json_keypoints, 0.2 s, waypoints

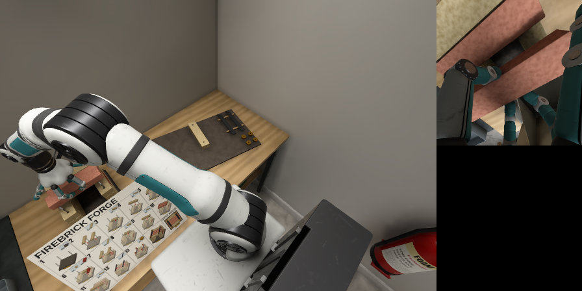R 627 296 199, 0 -1 -100, -100 0 0, 46, tips 0 -32 145, 111 -36 131, 17 26 145, -17 25 146, -112 -37 130. Base. Camera -4 137 899, 43 -43 -79, -70 -71 0
{"arm": {"points": [627.6, 296.5, 318.6, 660.3, 295.9, 198.5, 594.3, 295.7, 198.7], "thumb": [0.0, -31.7, 145.4], "index": [110.6, -36.4, 131.2], "middle": [17.0, 25.7, 145.4], "ring": [-16.8, 25.5, 145.6], "little": [-111.6, -37.3, 130.1]}, "base": [0.0, 0.0, 0.000]}

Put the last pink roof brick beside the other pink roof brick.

{"arm": {"points": [627.3, 297.8, 310.3, 652.5, 297.1, 190.2, 601.3, 297.0, 190.4], "thumb": [0.0, -0.4, 127.1], "index": [110.8, -36.4, 131.1], "middle": [3.9, 1.9, 131.5], "ring": [-4.4, -0.1, 130.6], "little": [-111.5, -37.4, 130.1]}, "base": [0.0, 0.1, 0.000]}
